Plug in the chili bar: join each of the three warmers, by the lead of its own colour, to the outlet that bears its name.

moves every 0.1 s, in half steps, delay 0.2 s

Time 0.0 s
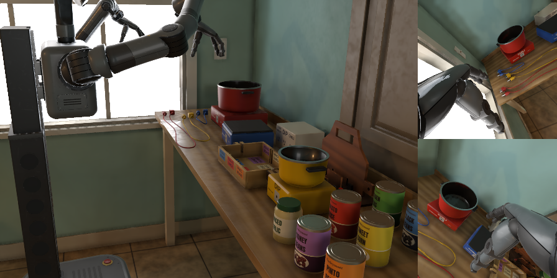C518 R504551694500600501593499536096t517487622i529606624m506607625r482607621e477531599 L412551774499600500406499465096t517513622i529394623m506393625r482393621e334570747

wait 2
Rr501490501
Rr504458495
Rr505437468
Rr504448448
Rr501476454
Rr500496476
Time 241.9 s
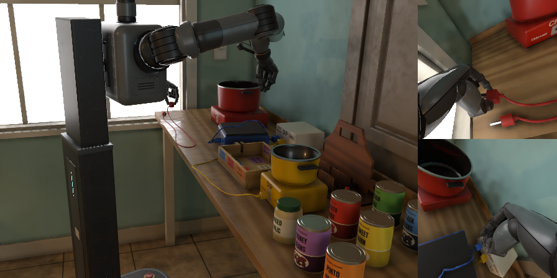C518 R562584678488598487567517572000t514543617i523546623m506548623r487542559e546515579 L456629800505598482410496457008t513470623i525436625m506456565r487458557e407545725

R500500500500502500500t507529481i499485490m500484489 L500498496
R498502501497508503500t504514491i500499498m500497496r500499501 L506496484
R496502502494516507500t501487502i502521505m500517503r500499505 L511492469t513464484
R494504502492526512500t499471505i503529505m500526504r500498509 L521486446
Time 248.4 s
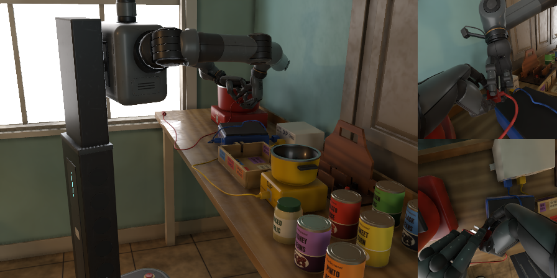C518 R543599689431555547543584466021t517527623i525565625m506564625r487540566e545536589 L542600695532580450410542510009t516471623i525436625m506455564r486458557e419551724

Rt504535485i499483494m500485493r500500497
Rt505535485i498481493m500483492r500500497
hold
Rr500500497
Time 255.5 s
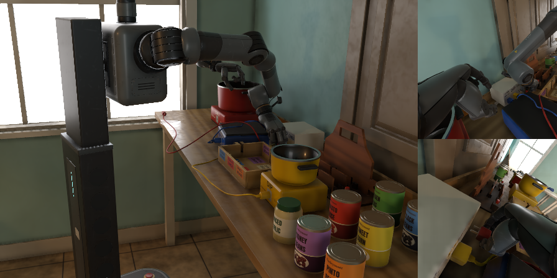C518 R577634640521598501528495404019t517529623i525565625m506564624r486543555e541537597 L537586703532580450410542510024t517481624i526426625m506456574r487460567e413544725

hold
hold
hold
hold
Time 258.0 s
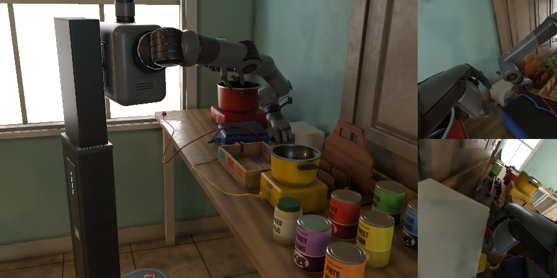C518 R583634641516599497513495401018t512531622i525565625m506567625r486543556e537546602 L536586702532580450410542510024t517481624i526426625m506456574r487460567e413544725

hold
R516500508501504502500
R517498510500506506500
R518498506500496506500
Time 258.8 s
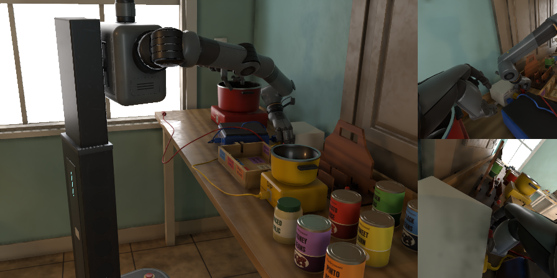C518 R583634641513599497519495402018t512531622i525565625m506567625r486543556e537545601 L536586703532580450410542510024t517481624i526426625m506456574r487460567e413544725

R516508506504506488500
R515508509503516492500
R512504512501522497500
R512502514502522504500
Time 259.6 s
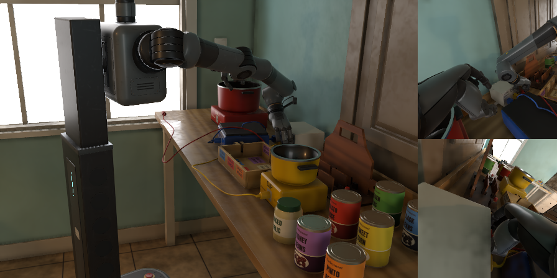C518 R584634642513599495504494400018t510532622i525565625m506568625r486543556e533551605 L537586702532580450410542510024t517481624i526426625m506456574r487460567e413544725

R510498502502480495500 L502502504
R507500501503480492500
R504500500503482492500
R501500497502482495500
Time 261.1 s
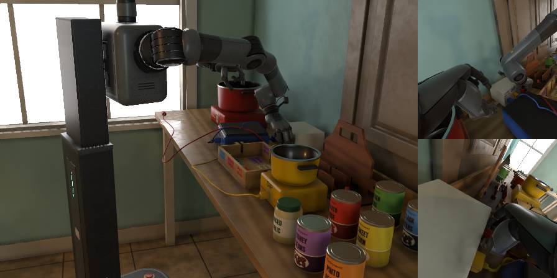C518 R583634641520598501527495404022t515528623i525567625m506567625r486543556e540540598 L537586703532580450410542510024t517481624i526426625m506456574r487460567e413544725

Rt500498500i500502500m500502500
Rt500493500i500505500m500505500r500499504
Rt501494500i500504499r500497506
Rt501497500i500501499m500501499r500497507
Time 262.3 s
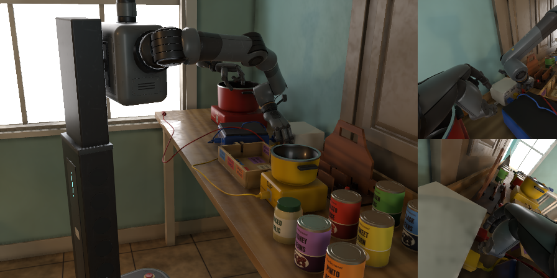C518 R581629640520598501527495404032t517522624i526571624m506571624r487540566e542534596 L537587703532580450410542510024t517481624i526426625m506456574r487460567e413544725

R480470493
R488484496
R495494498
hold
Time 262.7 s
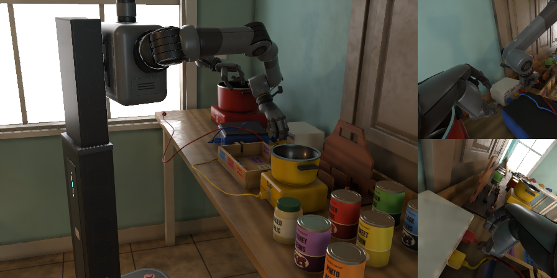C518 R576622639520598501527495404031t517523624i526571624m506571624r487540566e543528593 L537586703532580450410542510024t517481624i526426625m506456574r487460567e413544725

hold
R497486499
R495470498
R492444497e501458491
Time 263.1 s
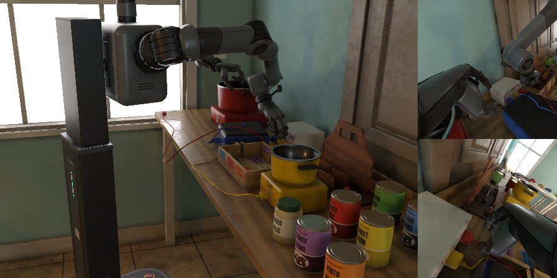C518 R575621639520598501527495404031t517523624i526571624m506571624r487540566e543527593 L537587703532580450410542510024t517481624i526426625m506456574r487460567e413544725

R488422496
R485404495
R484396494
R485400495
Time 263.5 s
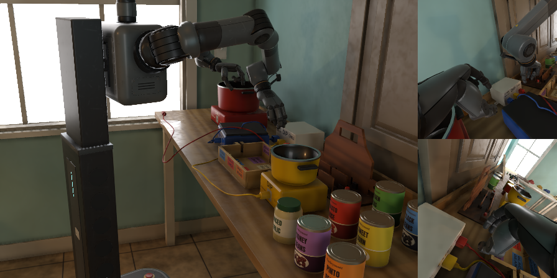C518 R573605638520598501527495404031t517523624i526571624m506571624r487540567e543516589 L537587703532580450410542510024t517481624i526426625m506456574r487460567e413544725

R486412497
R490438498
R495460498
R497482499
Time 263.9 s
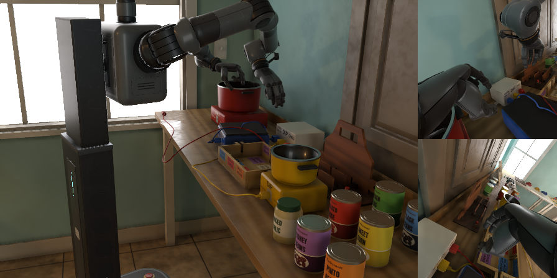C518 R570586637520598501528496404031t517523624i526571624m506571624r487540566e542505583 L537586703532580450410542510024t517481624i526426625m506456574r487460567e413544725

hold
hold
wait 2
B498500503
B493500512
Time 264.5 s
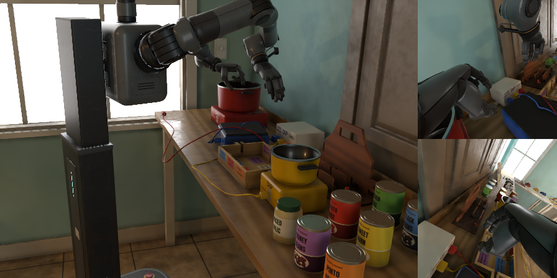C518 R570584637520598501527495404031t517523624i526571624m506571624r487540567e541504583 L537586703532580450410542510024t517481624i526426625m506456574r487460567e413544725

B485500525
B477499540
R491494499 L489496500 B470499552
R490494502 B465498560
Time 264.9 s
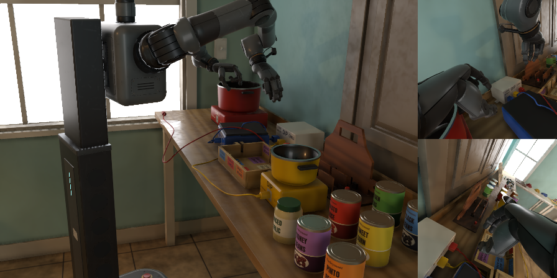C518 R565585641519598502532495405031t517523624i526571624m506571624r487540567e537504587 L530587705533580451409541506024t517481624i526426625m506456574r487460567e400544721

B460497567
L499498498 B457497573
B454497575
B453497575
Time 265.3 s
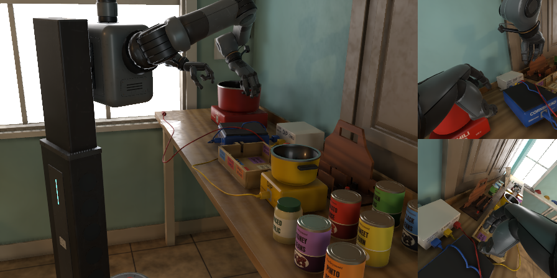C518 R540584657519598505549495413031t517523624i526571624m506571624r487540567e524504598 L493587713542580458410542488024t517481624i526426625m506456574r487460567e363544702

B454497576
B457497573
B460497566
B464498557
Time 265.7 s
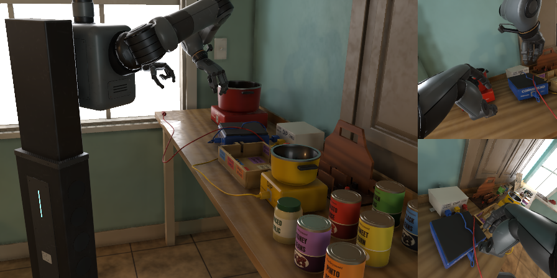C518 R508584667518598510567495426031t517523624i526571624m506571624r487540567e505504607 L449586712551580469415542468024t517481624i526426625m506456574r487460567e325544672

B471498546
B477499536
R505502502 L507502501 B485499524
R505502502 B493499511
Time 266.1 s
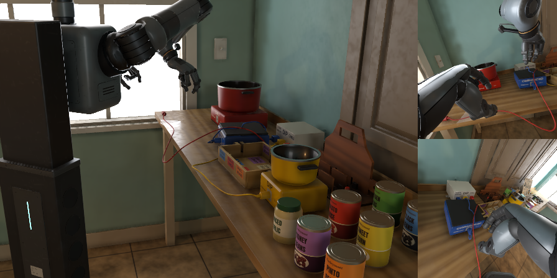C518 R482584670516598513579495439031t517523624i526571624m506571624r487540567e492504611 L416586704556580479422542454024t517481624i526426625m506456574r487460567e304544648

R507504501 B502499500
L506504504 B513499491
B524499483
B535499477
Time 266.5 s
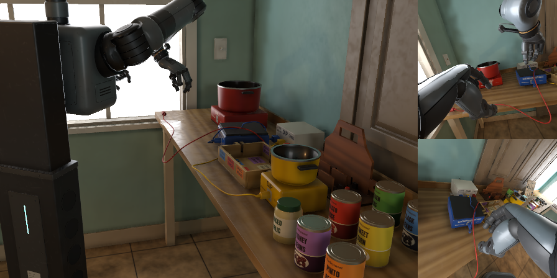C518 R481584670516598513580495440031t517523624i526571624m506571624r487540567e492504611 L416586704556580479422542453024t517481624i526426625m506456574r487460567e304544648

L505504507 B544498472
B552498466
R503502503 B558498461
B561498459
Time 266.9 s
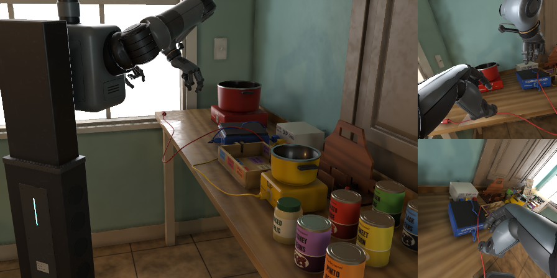C518 R496584678517598512575495434031t517523624i526571624m506571624r487540567e504504618 L433586716554580475419542460024t517481624i526426625m506456574r487460567e320544672

B562497456
R504500498 B561497456
B557497460
L501498497 B551498465
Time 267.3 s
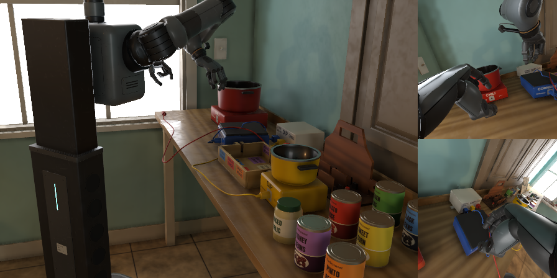C518 R526584689518598509564495423031t517523624i526571624m506571624r487540567e523504627 L470587736550580467414542472024t517481624i526426625m506456574r487460567e347544706

B544498470
R494496496 B535499476
B524499484
R495496498 L494496496 B513499493
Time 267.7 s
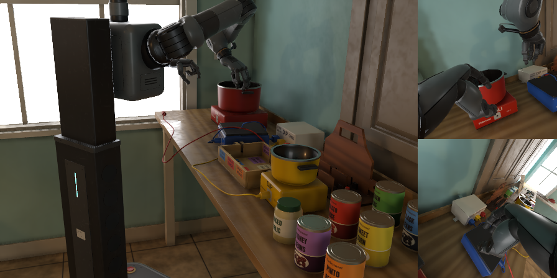C518 R545584693518598507557495418031t517523624i526571624m506571624r487540567e537504632 L493587745546580462411541480024t517481624i526426625m506456574r487460567e370544727

R492496497
hold
hold
hold
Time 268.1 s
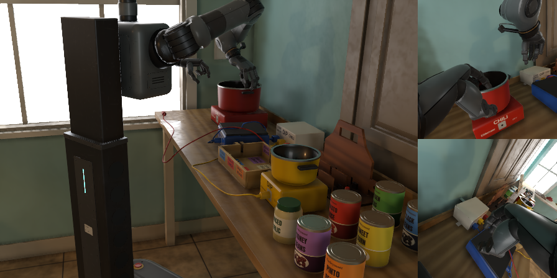C518 R549584695518598507556495417031t517523624i526571624m506571624r487540567e539504634 L498587748545580462411541481024t517481624i526426625m506456574r487460567e373544730

hold
hold
hold
hold
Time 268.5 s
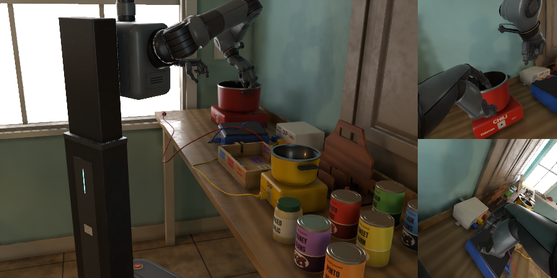C518 R549584694519598507556495417031t517523624i526571624m506571624r487540567e539504634 L498587747546580462411542481024t517481624i526426625m506456574r487460567e373544730

hold
hold
Lt500501500i500499500m500500501 B500500500
Lt500507501i501491502m500499512
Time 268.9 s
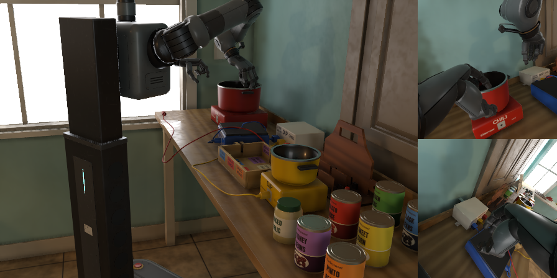C518 R549584694519598507555495417031t517523624i526571624m506571624r487540567e539504634 L498586747546580462411542482024t517481624i526426625m506456574r487460567e374544731

Lt500518501i502481501m500489532
Lt500526499i503473499m500460546
Lt500524497i502479497m500441536
Lt500516497i501487497m500453517
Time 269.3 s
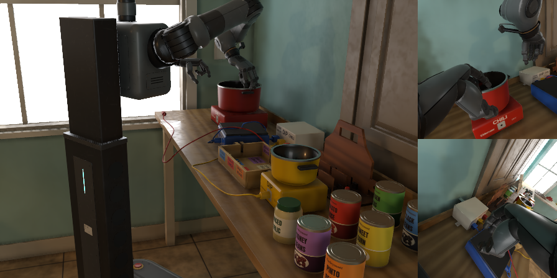C518 R549584694519598507555495417031t517523624i526571624m506571624r487540567e539504634 L498586747545580462411542482044t517493625i527412627m506452597r487460567e374544731

Lm500471502
hold
hold
L494500502501492502500t501499500i500501500m500501500
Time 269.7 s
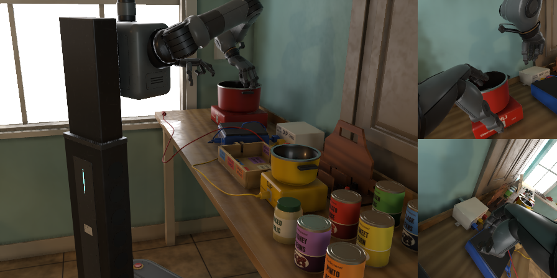C518 R549584694519598507555495417031t517523624i526571624m506571624r487540567e539504634 L498586747545580462411542482096t516513622i529395624m506396625r487460567e374544731

L492500506502484504500t500493502i499507501m500508500
L488500507502482504500t500488502i499511501m500512500
L488500507501480502500t500484501i499514500m500512500
L488500507502478504500t500487500i499512500m500512500
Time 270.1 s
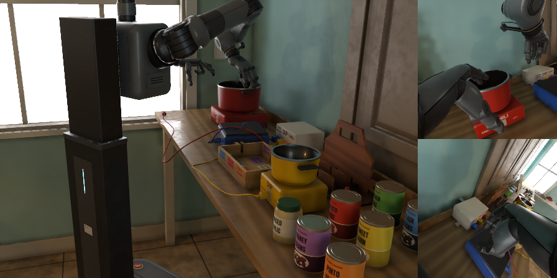C518 R549584694519598507555495417031t517523624i526571624m506571624r487540567e539504634 L497587748547582466412540474090t517507623i528402625m506401624r487460567e371539730

L488502512502478506500t500490500i499512500m500512500
L489498509501482502500t500489500i499513500m500512500e492454497
L491496504498486501500t500485500i499512500m500512500e486498493
L491498499498488501500i499506500m500511500e476534490
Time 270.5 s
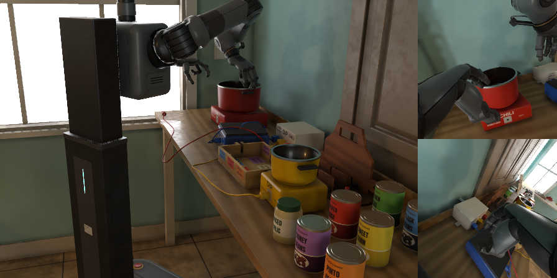C518 R549584694519598507555495417031t517523624i526571624m506571624r487540567e539504634 L495587751549583474416538462062t517494624i527415625m506414624r487460567e369528729

L491500499499486503500t500496500i500505500m500505500e476544490
L493500503501486502500t500498500m500504500
L493500505501486502500t500501500i500501500m500501500
L493500505501486502500t501490498i500505499m500506498r500500499
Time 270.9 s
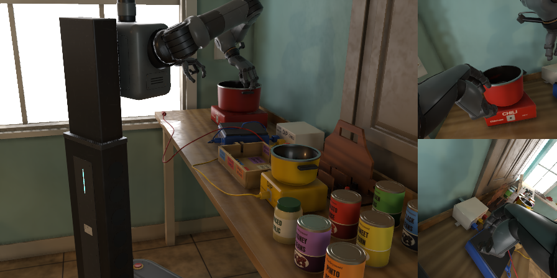C518 R549584694519598507555495417031t517523624i526571624m506571624r487540567e539504634 L493586751550584479419537454040t517482624i526425625m506425625r487460567e364536727

L494500507501486502500t500498500i500501500m500501500r500501500
L493500505501488502500t501489498i500506499m500505499r500500499
L492500506501486502500t499503501i500499501m500498501r500500501
L485500511500470504500e488532488
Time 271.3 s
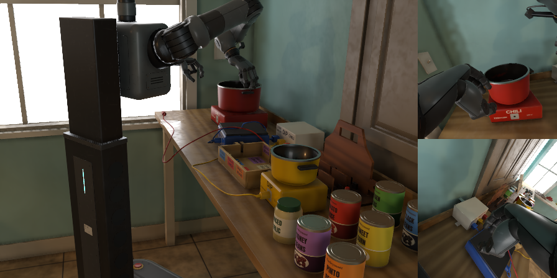C518 R549584694519598507555495417031t517523624i526571624m506571624r487540567e539504634 L491587753551585485424536446032t517477623i526428624m506429624r487460566e362542725

L475500517499450509500
L470500521498440512500t500502500
L469500524498438510500
L471498525496438510500e522530506
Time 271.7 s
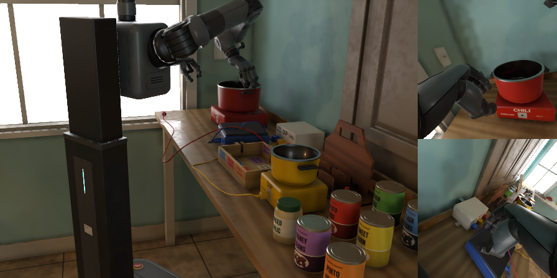C518 R549584694519598507555495417031t517523624i526571624m506571624r487540567e539504634 L487586756549587499440533427035t517479624i526428625m506427624r487460567e360550722

L471500525494436511500e534526514
L471500525494436511500e544528518
L471502525494438511500e553530519
L470502528493438509500e560526518
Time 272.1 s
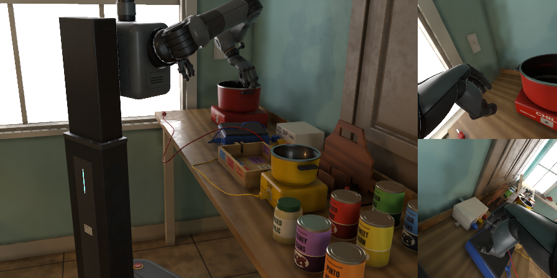C518 R549584694519598507555495417031t517523624i526571624m506571624r487540567e539504634 L480586762540590517478527406035t517479623i526428625m506427624r487460567e366557724

L470500528490436508500e561514520
L470500528488438507500e562508519
L470500528488438507500e563512517
L470502528490438506500e564516512
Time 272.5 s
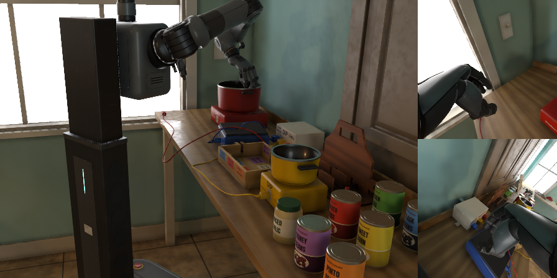C518 R549584694519598507555495417031t517523624i526571624m506571624r487540567e539504634 L473586768525593527522521405035t517479623i526428625m506427624r487460567e378560728

L473502529489438505500e555486518
L473506529488438503500e543416534
L470510528487438501500e533376538
L465524530488436498500e534404525
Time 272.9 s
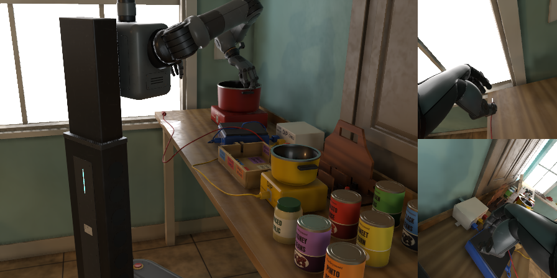C518 R549584694519598507555495417031t517523624i526571624m506571624r487540567e539504634 L466587775509596527567514427035t517479623i526428625m506427624r487460567e389555732

L465544530488436496500e540456512
L469568528490438496500e538498503
L470590528491438495500
L469602528491440495500
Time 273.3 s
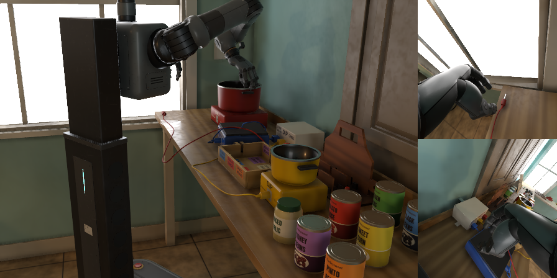C518 R549584694519598507555495417031t517523624i526571624m506571624r487540567e539504634 L458596782500598521593508465035t517479623i526428625m506427624r487460567e397543736

L469602528492442492500
L471596525494446492500
L474588522495452493500
L479566517498466494500
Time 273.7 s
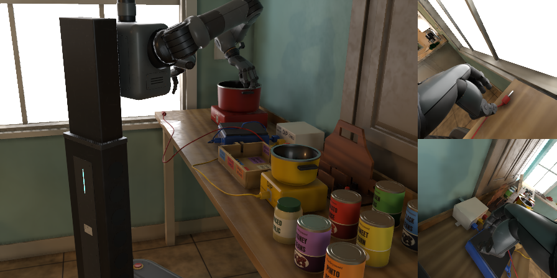C518 R549584694519598507555495417031t517523624i526571624m506571624r487540567e539505634 L452615787497599515600503502035t517479623i526428625m506427624r487460567e406554733

L485542511498478496500
L492518506499488498500
hold
hold
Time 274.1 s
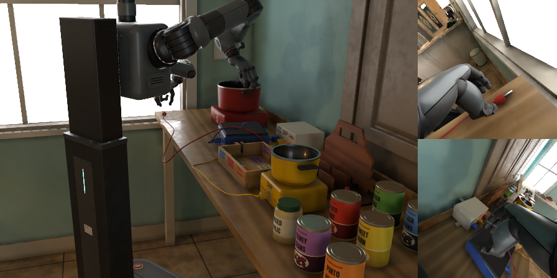C518 R549584694519598507555495417031t517523624i526571624m506571624r487540567e539505634 L449628790497599511597500526035t517479623i526428625m506427624r487460567e412559731

hold
L501500502
L498504501
L496512502
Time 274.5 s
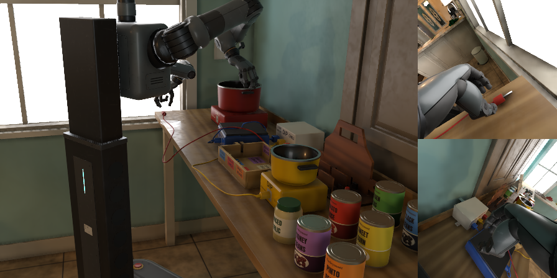C518 R549584694519598507555495417031t517523624i526571624m506571624r487540567e539505634 L448628790497599511596500526035t517479623i526428625m506427624r487460567e412559731

L494524502500498500500e509502496
L494536502
L494542502502498499500
L494542502
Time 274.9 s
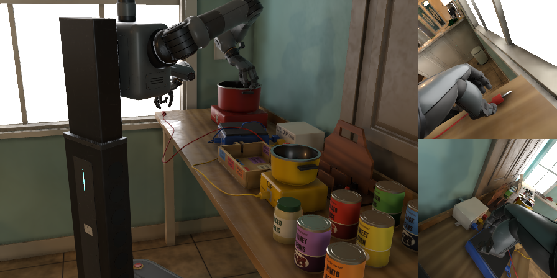C518 R549584694519598507555495417031t517523624i526571624m506571624r487540567e539504634 L448632791497599511596500527035t517479623i526428625m506427624r487460567e414560730

L496532502500498500500
L498520501
L500510500
hold
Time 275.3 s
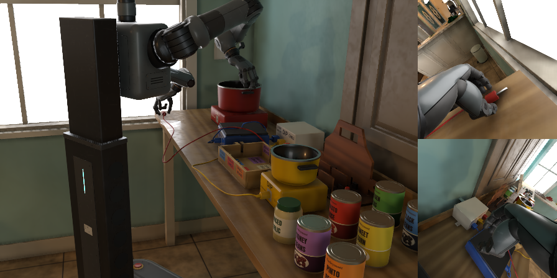C518 R549584694519598507555495417031t517523624i526571624m506571624r487540567e539504634 L447640791497599511596500528035t517479623i526428625m506427624r487460567e418563728

hold
Lt500498500i500504499m500501500
Lt500495500i499507499m500504500
L503504501m500504501
Lt500496500i500504500
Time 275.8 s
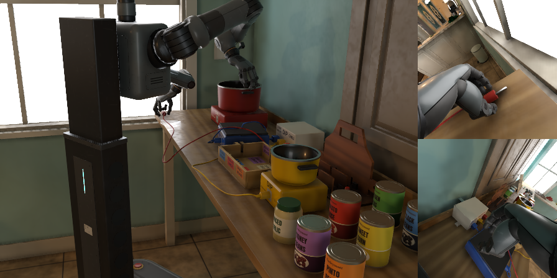C518 R549584694519598507555495417031t517523624i526571624m506571624r487540567e539504634 L446640791496599511596500528033t517478623i526430625m506428624r487460567e419563727

Lt500496500i500504500m500504501
Lm500505500
Lt500496500i500504500m500505500
Lt500501500i500499500m500505500
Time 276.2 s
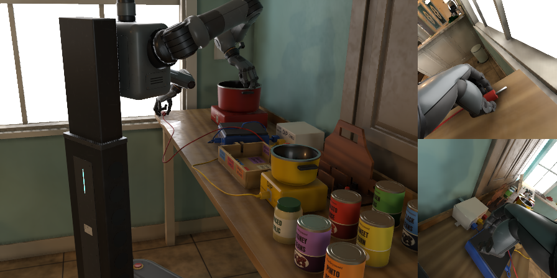C518 R549584694519598507555495417031t517523624i526571624m506571624r487540567e539504634 L446640791496599511596500528022t517473623i525436624m506432624r487460567e419563727

hold
Lm500504501
L500504500m500504501
Lm500504500
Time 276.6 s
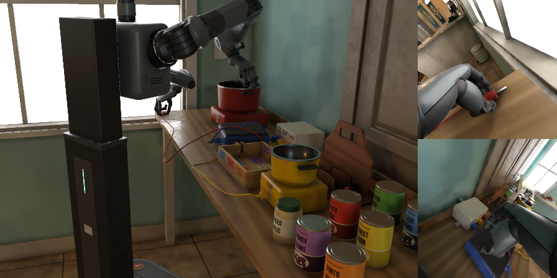C518 R549584694519598507555495417031t517523624i526571624m506571624r487540567e539504634 L447640791496599512596500528021t517474624i525436624m506437624r487460567e419563727

Lt500497500i500501500m500501500
Lt501484496i499507498m500506497r500500498
Lt503473491i499512496m500511495r500500497
Lt503469487i499514495m500515493
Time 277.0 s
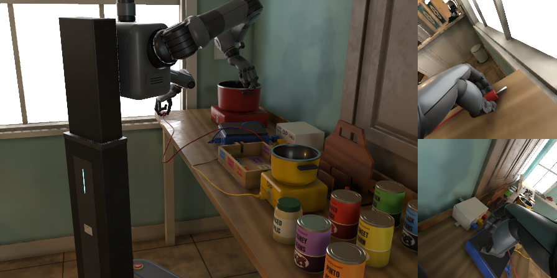C518 R549584694519598507555495417031t517523624i526571624m506571624r487540567e539504634 L446640791496599511596500528018t517472624i525437624m506438624r487460567e419563727

Lt503471488r500500497
L502496499i499515495r500500497
L502484499r500500497
L500468500t503477492i499512496m500513495r500500497
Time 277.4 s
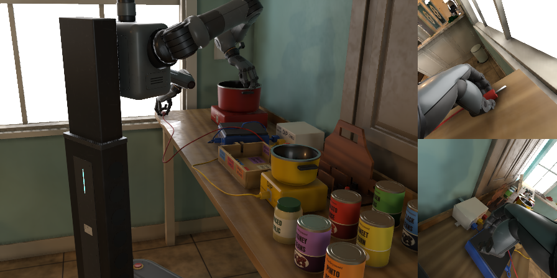C518 R549584694519598507555495417031t517523624i526571624m506571624r487540567e539505634 L447640791497599511596500528015t517470623i525437624m506438624r487460563e419563727

L500456500t502481494i499510497m500511496r500500497
L497458499
L500468500m500512495r500499497
L500484500
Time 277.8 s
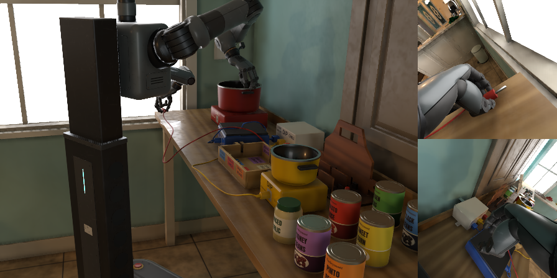C518 R549584694519598507555495417031t517523624i526571624m506571624r487540567e539504634 L447632791497599512596500528016t517470623i525437624m506438624r487460559e414560730

L500494500
Lt502479493m500511495r500499499
hold
hold
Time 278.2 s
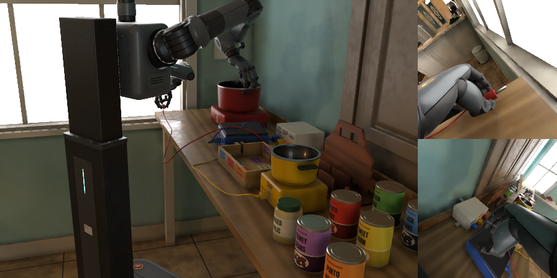C518 R549584694519598507555495417031t517523624i526571624m506571624r487540567e539504634 L447630791497599512596500528016t517470623i525438624m506439624r487458557e412559731

R498498505503494501500t500504500i500497500m500496500 L505500496501506502500
R493496514503484503500t500505500i500496500m500495500 L509500490499516503500
R489492524506472504500t500505500i500496500m500495500 L514500481500528504500
R484488535509460507500t500504500i500496500m500495500 L518500475500538506500e474492506
R479486543512452508500t500504500i500496500m500495500 L522500469499546507500
